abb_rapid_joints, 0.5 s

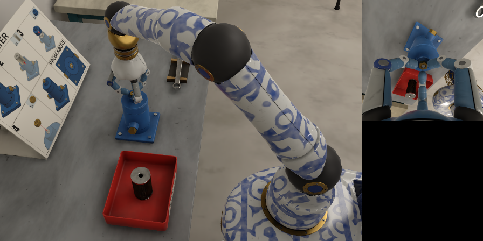R joints 1 35 -40 85 23 68 135, 507 -240 147, -1 -1 -100, -100 0 1, 22, tips 0 -19 132, 17 10 132, -16 9 132. Torso joints 528. Base. Camera 281 442 861, 8 -64 -76, -99 -13 0
MoveAbsJ [1.0,35.0,-40.1,85.4,22.7,67.9,135.5], vmax, fine, tool0;
g_MoveTo 22.0;
Set_thumb [0.0,-18.7,131.8];
Set_index [16.7,10.0,132.1];
Set_middle [-16.4,9.3,131.8];
Set_torso [527.8];
Set_base [0.0,0.0,0.0];

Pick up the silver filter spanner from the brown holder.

MoveAbsJ [1.3,34.3,-40.5,83.9,22.1,70.0,135.5], vmax, fine, tool0;
g_MoveTo 39.3;
Set_thumb [0.0,-27.8,132.7];
Set_index [24.3,13.8,132.9];
Set_middle [-24.3,14.0,132.6];
